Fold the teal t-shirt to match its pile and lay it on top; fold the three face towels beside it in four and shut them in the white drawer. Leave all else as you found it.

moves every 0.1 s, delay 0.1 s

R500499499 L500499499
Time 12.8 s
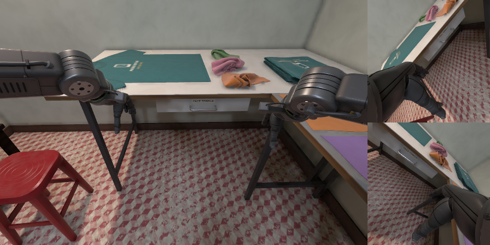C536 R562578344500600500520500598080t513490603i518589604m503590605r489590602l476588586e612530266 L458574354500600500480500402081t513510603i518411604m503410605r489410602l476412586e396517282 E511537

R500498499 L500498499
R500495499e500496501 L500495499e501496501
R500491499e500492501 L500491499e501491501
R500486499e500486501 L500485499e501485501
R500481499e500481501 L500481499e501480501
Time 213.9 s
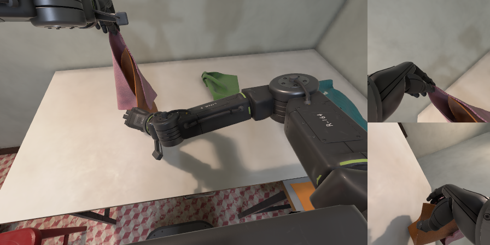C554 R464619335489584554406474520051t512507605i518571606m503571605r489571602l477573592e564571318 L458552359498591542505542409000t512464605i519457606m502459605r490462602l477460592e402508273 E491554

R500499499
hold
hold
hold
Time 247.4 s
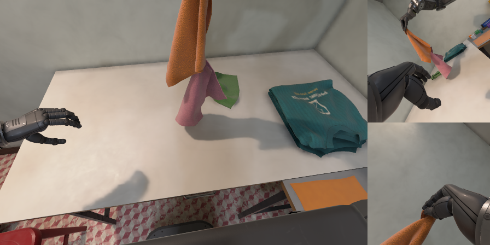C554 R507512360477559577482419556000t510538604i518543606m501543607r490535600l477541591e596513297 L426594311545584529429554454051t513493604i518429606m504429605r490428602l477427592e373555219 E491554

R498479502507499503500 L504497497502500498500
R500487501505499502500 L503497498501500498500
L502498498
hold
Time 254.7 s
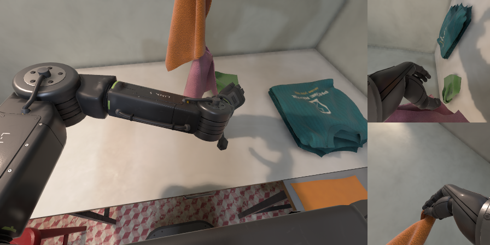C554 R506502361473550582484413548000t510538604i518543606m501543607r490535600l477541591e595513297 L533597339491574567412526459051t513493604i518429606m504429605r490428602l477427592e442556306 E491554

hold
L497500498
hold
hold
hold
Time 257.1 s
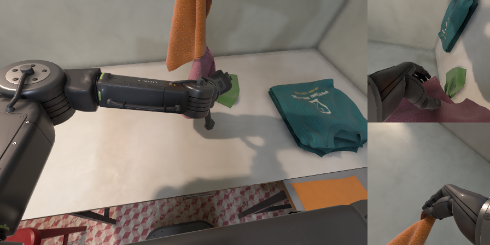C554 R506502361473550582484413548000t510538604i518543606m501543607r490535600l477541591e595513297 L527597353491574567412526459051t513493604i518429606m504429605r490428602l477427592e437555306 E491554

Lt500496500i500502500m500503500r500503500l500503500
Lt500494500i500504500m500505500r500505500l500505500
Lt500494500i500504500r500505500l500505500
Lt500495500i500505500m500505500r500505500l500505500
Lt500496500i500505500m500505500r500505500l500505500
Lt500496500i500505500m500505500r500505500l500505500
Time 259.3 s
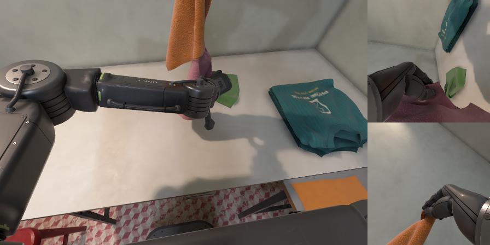C554 R506502361473550582484413548000t510538604i518543606m501543607r490535600l477541591e595513297 L527597353491574567412526459000t512471605i518459605m504458606r490459603l477460592e437555306 E491554

Lt502480492i499509496m500507496
Lt504470486i498516493m501509495
Lt504467482i498518491m501510494
Lt503468483
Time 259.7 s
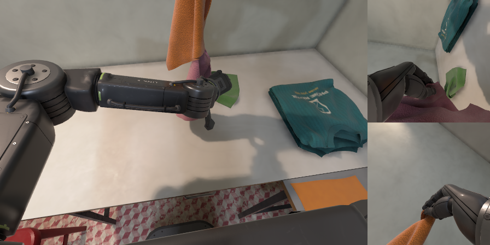C554 R506502361473550582484413548000t510538604i518543606m501543607r490535600l477541591e595513297 L527597353491574567412526459000t513469605i519458605m504459606r490461603l477460592e437555306 E491554

hold
hold
hold
hold
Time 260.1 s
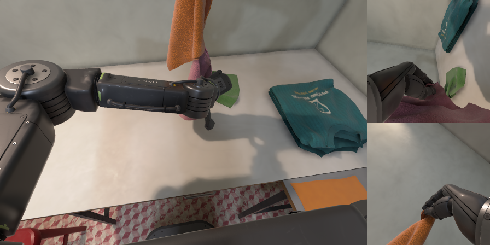C554 R506502361473550582484413548000t510538604i518543606m501543607r490535600l477541591e595513297 L527597353491574567412526459000t513468605i518458605m504459606r490461603l477460592e437555306 E491554

R500501497499500500500 L496497492498499499500
R500504496498500499500 L492495485496498498500
R502509495497500499500 L486492476493496497500
R502512494496500498500 L481490469491495495500
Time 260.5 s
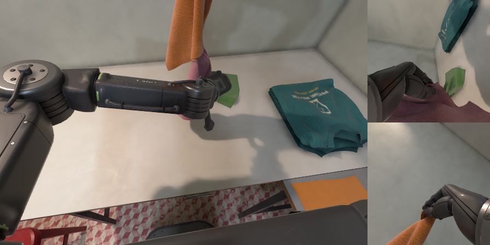C554 R507503360473551582484414549000t510538604i518543606m501543607r490535600l477541591e595513297 L526596351491575565413526458000t513468605i518458605m504459606r490461603l477460592e436555305 E491554

R504515494495500498500 L476488469490494495500
R504516494494500498500 L473487473490493494500
R505517494495500498500 L470487480491493494500e472492492
R507517494495500499500 L467488485491493494500
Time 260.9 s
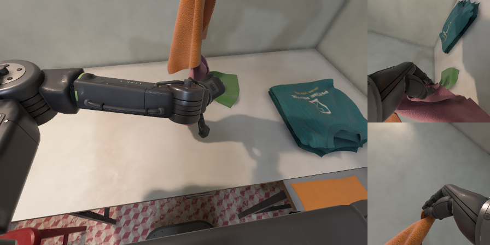C554 R508508359474556579482417553000t510538604i518543606m501543607r490535600l477541591e597515296 L519593342492582557417526450000t513468605i518458605m504459606r490461603l477460592e428553304 E491554

R508518494495500499500 L464488489492493494500
R508518493495499499500 L462487490493493494500
R509518493495499499500e511507494 L460487491494493493500
R510519493495498500500e512508493 L459488491495493493500
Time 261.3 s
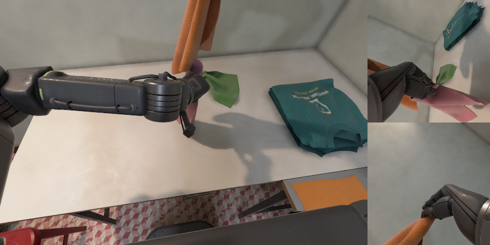C554 R511514357475561575481421558000t510538604i518543606m501543607r490535600l477541591e600517295 L508589337494588548424527441000t513468605i518458605m504459606r490461603l477460592e417551300 E491554

R511519493495498500500 L458488491495493492500
R511520493495498500500 L458488491496493492500
R511520493495498500500 L457487491496493492500e461497470
R511521494495498500500 L457487492496493492500e461495466
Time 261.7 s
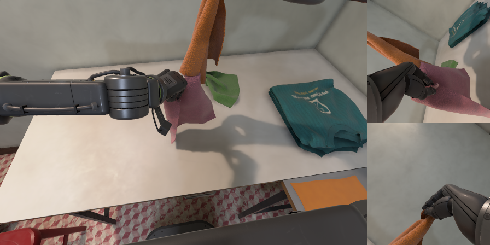C554 R514521355473565571480424562000t510538604i518544606m501543607r490535600l477541591e605520293 L494585335498591542431530434000t513468605i517458605m504459606r490461603l477460592e403551292 E491554

R511522493495498500500 L457487492496493492500
R511522493494498501500 L458487493496493492500
R510523493494498501500 L459487493496493491500
R510523494493497500500 L460487494496493491500
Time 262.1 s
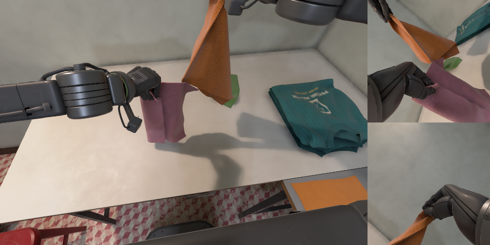C554 R518529353471569567479428566000t510538604i518544606m501543607r490535600l477541591e609525290 L480581332504592538440533427000t513468605i517458605m504459606r490461603l477460592e390550280 E491554

R509525494492497500500 L460487495496493491500
R509525494492496500500 L459486497496493490500
R509526494491496500500 L459486498497493490500
R509527494491495500500 L460486499497492490500
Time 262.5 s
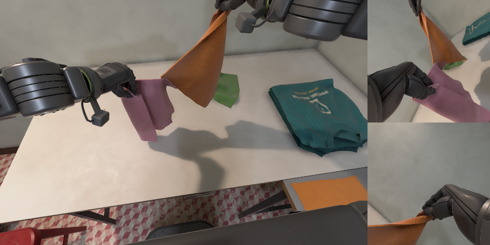C554 R522538352469574559477433571000t510538604i518544606m501543607r490535600l477541591e613530288 L466577331511593535450535421000t513468605i517458605m504459606r490461603l477460592e381550266 E491554

R509528494490495500500e511511489 L460486500497492490500
R509529494490495501500e511510488 L460485501497492489500
R509530494489495501500 L459485502498492489500
R508531494489494501500 L459485502498492489500
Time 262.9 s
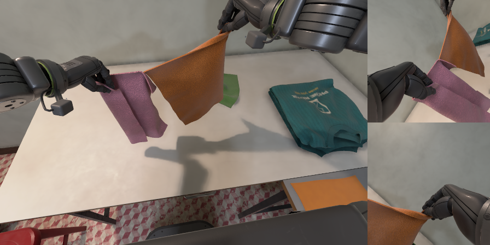C554 R524548350465580549473441576000t510538604i518544606m501543607r490535600l477541591e617534284 L453572331520592532462538416000t513468605i517458605m504459606r490461603l477460592e375549253 E491554

R508531494488494500500 L459486503499492489500
R508531495488494500500 L460486503499493489500
R508527496490495500500 L465488503500493490500
R507521497492496500500 L472490502500495492500
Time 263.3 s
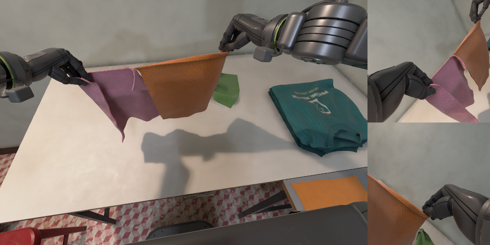C554 R527559348462585535468452581000t510539604i518544606m501543607r490535600l477541591e620538281 L440567332529590533474541412000t512468605i517458605m504458606r490461603l481460592e372549241 E491554

R505512498 L482493501500496496500
L489496501l496502499
R504501499 Lr501505497
hold
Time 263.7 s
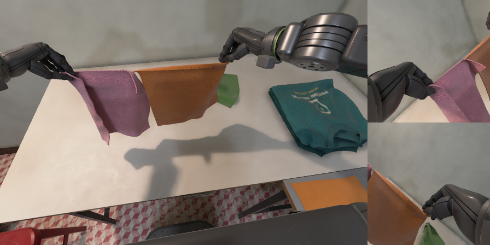C554 R528564347460587528465457583000t510539604i518544606m501543607r490535600l477541591e621540280 L433565333534588534481542411000t512468605i517458605m504458606r490459604l479460592e372549237 E491554

hold
Lr500505497
hold
hold
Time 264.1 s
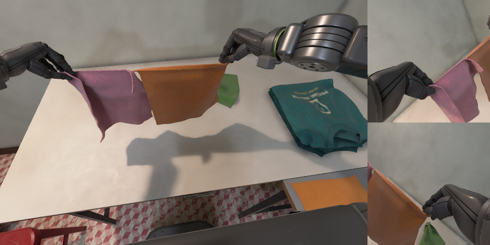C554 R528565346460587528465458583000t510539604i518544606m501543607r490535600l477541591e621540280 L433565334534587534481542411000t512468605i517458605m504458606r490460603l477461591e372549237 E491554

hold
hold
hold
hold
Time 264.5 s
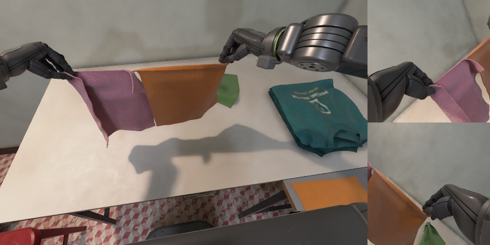C554 R528565346460587527465458583000t510539604i518544606m501543607r490535600l477541591e621540280 L433565334534587534481542411000t512468605i517458605m504458606r490461602l477461591e372549237 E491554

hold
hold
hold
hold
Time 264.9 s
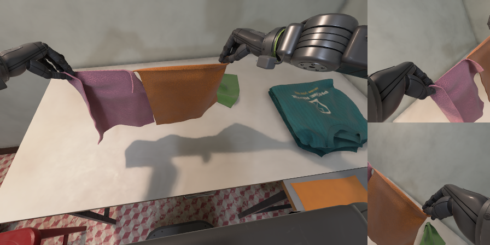C554 R528565346460587527465458583000t510539604i518544606m501543607r490535600l477541591e621540280 L433565334534587534481542411000t512468605i517458605m504458606r490461602l477461591e372549237 E491554

hold
hold
hold
R515499502 L486499497
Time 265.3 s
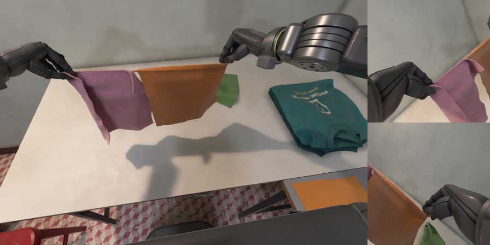C554 R528565346460587527465458583000t510539604i518544606m501543607r490535600l477541591e621540280 L433565334534587534481542411000t512468605i517458605m504458606r490461602l477461591e372549237 E491554

R526499503 L475499495
R525498503 L476499495
L485499496
hold
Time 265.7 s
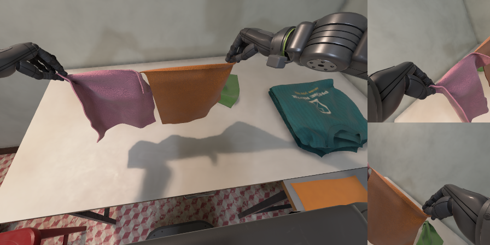C554 R533565347460587528465458583000t510539604i518544606m501543607r490535600l477541591e623542276 L428565333534587534481542411000t512468605i518458606m505457607r490464601l477461591e372549233 E491554

R505499501
hold
hold
R503498499500500499500
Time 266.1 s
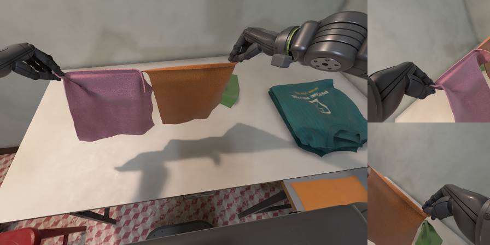C554 R534565347460587527465458583000t510539604i518544606m501544607r490535600l477541591e623543275 L427565333534587534482542411000t513467604i518457606m505456607r490465600l477461591e372549232 E491554

hold
hold
hold
hold
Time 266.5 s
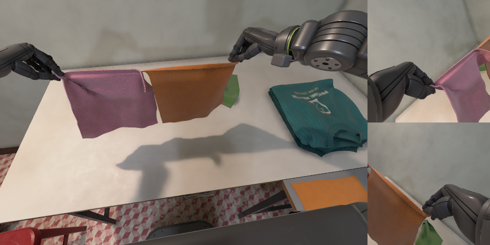C554 R534565347460588527465458584000t510539604i518544606m501544607r490535600l477541591e623543275 L427565333534587534482542411000t513467604i518457606m505456607r490465600l477461591e371549232 E491554

hold
hold
hold
hold
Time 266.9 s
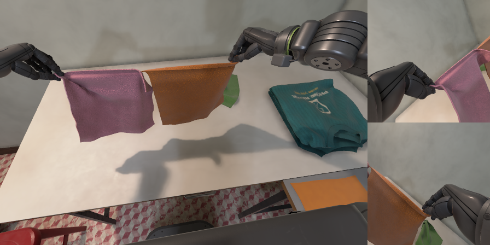C554 R534565347460588527465458584000t510539604i518544606m501544607r490535600l477541591e623543275 L427565333534587534482542411000t513467604i518457606m505456607r490465600l477461591e371549232 E491554

hold
hold
hold
hold
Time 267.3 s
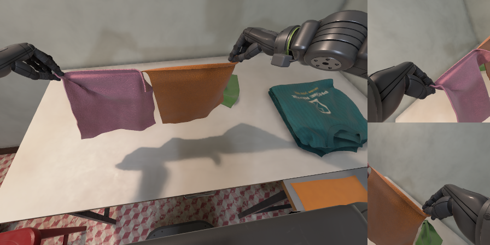C554 R534565347460588527465458584000t510539604i518544606m501544607r490535600l477541591e623543275 L427565333534587534482542411000t513467604i518457606m505456607r490465600l477461591e371549232 E491554

hold
hold
hold
hold
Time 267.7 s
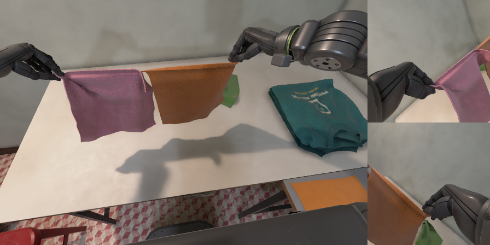C554 R534565347460588527465458584000t510539604i518544606m501544607r490535600l477541591e623543275 L427565333534587534482542411000t513467604i518457606m505456607r490465600l477461591e371549232 E491554

hold
hold
hold
hold
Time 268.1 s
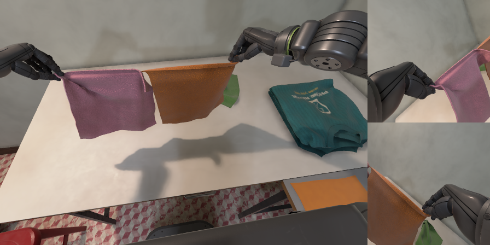C554 R534565347460588527465458584000t510539604i518544606m501544607r490535600l477541591e623543275 L427565333534587534482542411000t513467604i518457606m505456607r490465600l477461591e371549232 E491554

hold
hold
hold
hold
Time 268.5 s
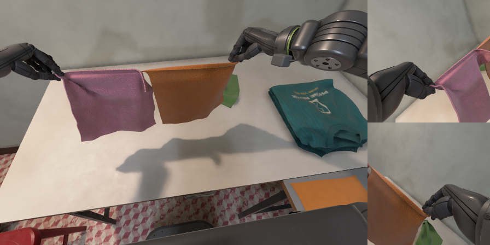C554 R534565347460588527465458584000t510539604i518544606m501544607r490535600l477541591e623543275 L427565333534587534482542411000t513467604i518457606m505456607r490465600l477461591e371549232 E491554

hold
hold
hold
hold
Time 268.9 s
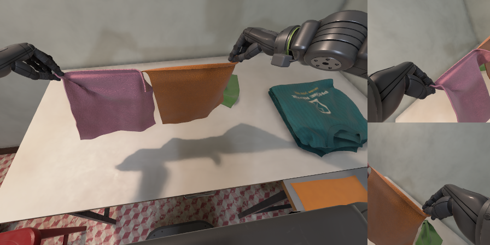C554 R534565347460588527465458584000t510539604i518544606m501544607r490535600l477541591e623543275 L427565333534587534482542411000t513467604i518457606m505456607r490465600l477461591e371549232 E491554

hold
hold
hold
hold
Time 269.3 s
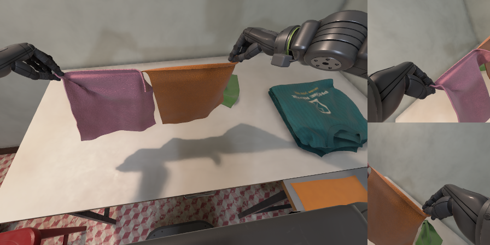C554 R534565347460588527465458584000t510539604i518544606m501544607r490535600l477541591e623543275 L427565333534587534482542411000t513467604i518457606m505456607r490465600l477461591e371549232 E491554

hold
hold
hold
hold
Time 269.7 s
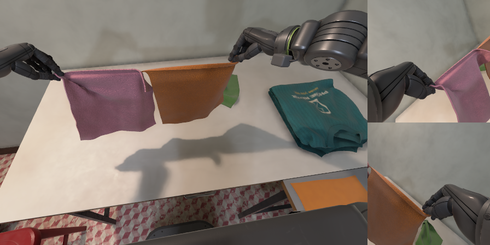C554 R534565347460588527465458584000t510539604i518544606m501544607r490535600l477541591e623543275 L427565333534587534482542411000t513467604i518457606m505456607r490465600l477461591e371549232 E491554

hold
hold
B494505500
B484514499
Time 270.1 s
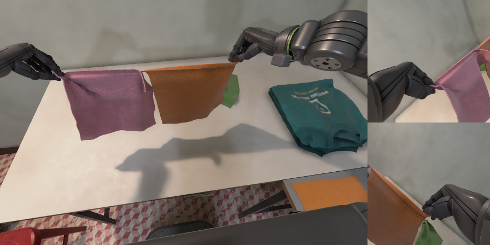C554 R534565347460588527465458584000t510539604i518544606m501544607r490535600l477541591e623543275 L427565333534587534482542411000t513467604i518457606m505456607r490465600l477461591e371549232 E491554

L496499496500500500500 B473524498
B466529498
B465529498
B472524499
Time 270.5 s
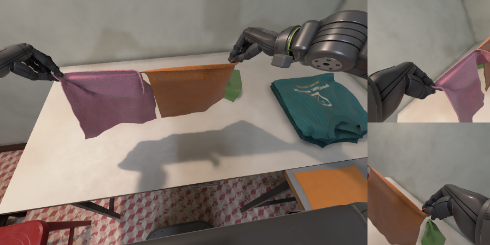C554 R534565346460588527465458584000t510539604i518544606m501544607r490535600l477541591e623543274 L426565332535587534482542411000t513467604i518457606m505456607r490465600l477461591e371549230 E491554

B484514499
hold
hold
L502500504
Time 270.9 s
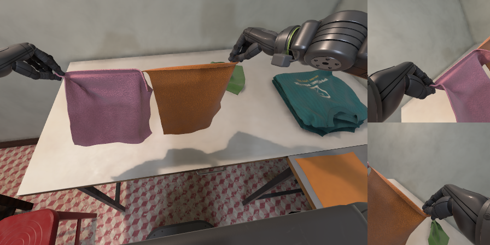C554 R534564348461588528464458583000t510539604i518544606m501543607r490535600l477541591e625543277 L427565333535587534482542411000t513467604i518457606m505456607r490465600l477461591e373549235 E491554

hold
R500496495
hold
hold
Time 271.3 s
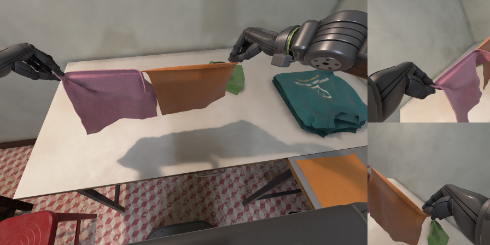C554 R534565347460588527465458584000t510539604i518544606m501544607r490535600l477541591e623543275 L427565332535587534482542411000t513467604i518457606m505456607r490465600l477461591e371549232 E491554

hold
hold
hold
hold
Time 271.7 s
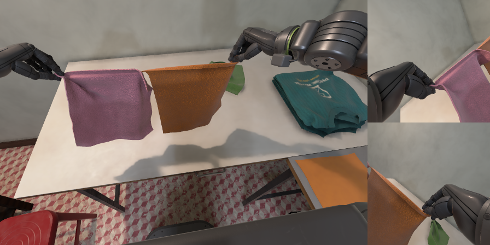C554 R534565347460588527465458584000t510539604i518544606m501543607r490535600l477541591e623543275 L427565333535587534482542411000t513467604i518457606m505456607r490465600l477461591e371549232 E491554

R500499498500500500500 L500499498500500500500
hold
hold
hold
